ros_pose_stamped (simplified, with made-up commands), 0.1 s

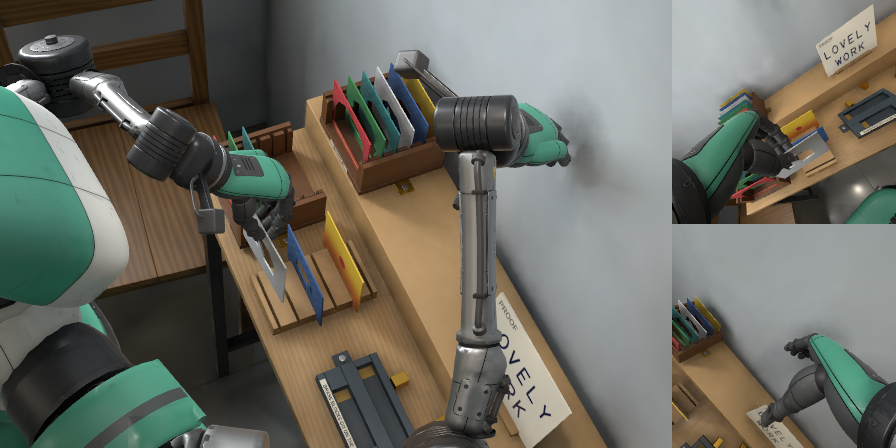R 552 -216 357, 0 0 -100, 100 0 0, 96, tips 15 -12 123, 21 106 124, 4 106 125, -13 107 122, -28 104 102. L 367 -34 188, -3 -11 -99, -95 31 -1, 0, tips 15 -39 124, 21 -54 125, 4 -53 125, -12 -52 122, -28 -50 109. Camera -35 -508 1254, 38 34 -86, 74 -66 7
right_pose: {position: {x: 0.5519, y: -0.2159, z: 0.3567}, orientation: {x: -0.707, y: -0.707, z: 0.000, w: 0.001}}
right_gripper: {position: 0.0960}
right_thumb: {thumb_x: 0.0149, thumb_y: -0.0120, thumb_z: 0.1231}
right_index: {index_x: 0.0211, index_y: 0.1056, index_z: 0.1242}
right_middle: {middle_x: 0.0039, middle_y: 0.1063, middle_z: 0.1253}
right_ring: {ring_x: -0.0126, ring_y: 0.1067, ring_z: 0.1216}
right_little: {little_x: -0.0281, little_y: 0.1043, little_z: 0.1022}
left_pose: {position: {x: 0.3669, y: -0.0338, z: 0.1878}, orientation: {x: 0.585, y: -0.809, z: 0.037, w: 0.043}}
left_gripper: {position: 0.0000}
left_thumb: {thumb_x: 0.0150, thumb_y: -0.0388, thumb_z: 0.1244}
left_index: {index_x: 0.0209, index_y: -0.0536, index_z: 0.1250}
left_middle: {middle_x: 0.0039, middle_y: -0.0529, middle_z: 0.1252}
left_ring: {ring_x: -0.0121, ring_y: -0.0516, ring_z: 0.1219}
left_little: {little_x: -0.0280, little_y: -0.0497, little_z: 0.1089}

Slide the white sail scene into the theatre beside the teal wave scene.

right_pose: {position: {x: 0.5518, y: -0.2150, z: 0.3568}, orientation: {x: -0.707, y: -0.707, z: 0.000, w: 0.000}}
left_pose: {position: {x: 0.3921, y: 0.0072, z: 0.2105}, orientation: {x: 0.578, y: -0.814, z: 0.040, w: 0.044}}
left_thumb: {thumb_x: 0.0149, thumb_y: -0.0417, thumb_z: 0.1236}
left_index: {index_x: 0.0207, index_y: -0.0512, index_z: 0.1248}
left_middle: {middle_x: 0.0039, middle_y: -0.0522, middle_z: 0.1249}
left_ring: {ring_x: -0.0127, ring_y: -0.0509, ring_z: 0.1213}
left_little: {little_x: -0.0279, little_y: -0.0497, little_z: 0.1089}
